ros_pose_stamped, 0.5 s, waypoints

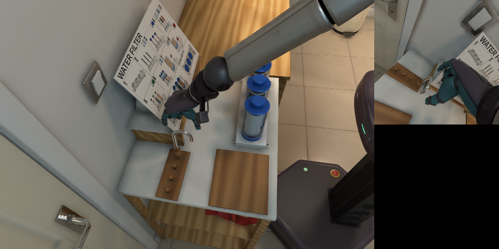R 650 128 228, 0 -1 -100, 100 1 0, 59, tips 15 -4 124, 15 97 125, 6 44 74, -10 40 66, -21 39 60. Base. Camera 484 546 868, 19 -54 -82, -98 -20 -9
pose: {position: {x: 0.6497, y: 0.1276, z: 0.2282}, orientation: {x: 0.703, y: 0.712, z: -0.004, w: 0.001}}
gripper: {position: 0.0590}
thumb: {thumb_x: 0.0151, thumb_y: -0.0036, thumb_z: 0.1244}
index: {index_x: 0.0147, index_y: 0.0970, index_z: 0.1255}
middle: {middle_x: 0.0064, middle_y: 0.0438, middle_z: 0.0738}
ring: {ring_x: -0.0097, ring_y: 0.0400, ring_z: 0.0659}
little: {little_x: -0.0215, little_y: 0.0394, little_z: 0.0595}
base: {forward: 0.0000, left: 0.0000, turn_left: 0.000}

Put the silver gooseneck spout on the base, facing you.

pose: {position: {x: 0.6494, y: 0.1260, z: 0.2191}, orientation: {x: 0.702, y: 0.712, z: -0.003, w: 0.002}}
gripper: {position: 0.0585}
index: {index_x: 0.0148, index_y: 0.0970, index_z: 0.1255}
middle: {middle_x: 0.0064, middle_y: 0.0438, middle_z: 0.0739}
little: {little_x: -0.0213, little_y: 0.0394, little_z: 0.0597}
base: {forward: 0.0000, left: -0.0001, turn_left: 0.000}
